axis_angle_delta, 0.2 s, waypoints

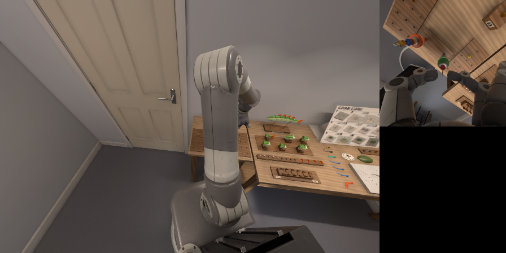R 424 -289 197, 1 4 -100, 25 -97 -3, 19, tips 0 -22 157, 30 125 157, 0 20 160, -30 123 158. Camera 13 134 871, 61 -18 -77, -29 -96 0

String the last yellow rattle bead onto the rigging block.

position: 0.0 0.0 0.9; rotation: 0.30 0.95 0.00 0.3; gripper: 1.5; thumb: 0.0 0.2 -0.1; index: 0.0 -0.2 0.1; middle: 0.0 -0.5 -0.2
